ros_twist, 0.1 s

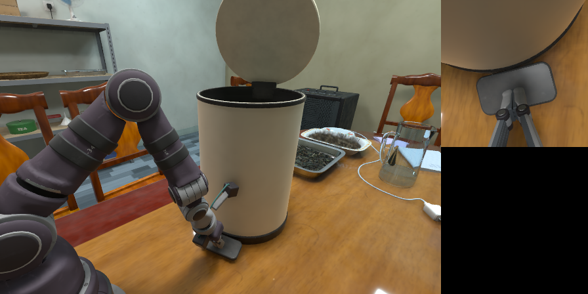R 282 3 33, 42 18 -89, 39 -92 0, 0. Camera 60 -269 422, 59 70 -40, 76 -65 0

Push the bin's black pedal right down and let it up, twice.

twist: {linear: {x: 0.000, y: 0.000, z: 0.000}, angular: {x: 0.00, y: 0.00, z: 0.00}}
gripper: {position: 0.000}
